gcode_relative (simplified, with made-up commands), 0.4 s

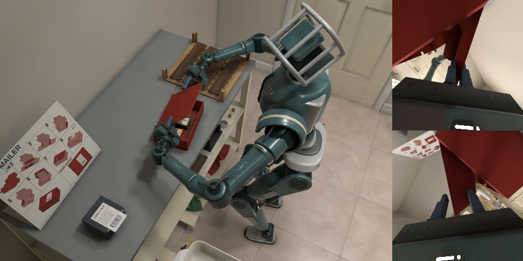R 490 -37 137, 14 98 -12, -64 0 -77, 46. L 502 151 140, 13 -98 -13, 72 0 69, 9. Base. Camera 97 1081 1365, 19 -58 -79, -95 -30 0

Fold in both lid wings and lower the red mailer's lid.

T1 G91 G1 X-0.4 Y-31.5 Z30.3 A-5.7 B3.2 C-4.8 S50.0
T2 G91 G1 X0.0 Y0.0 Z0.0 A0.0 B0.0 C0.0 S4.9
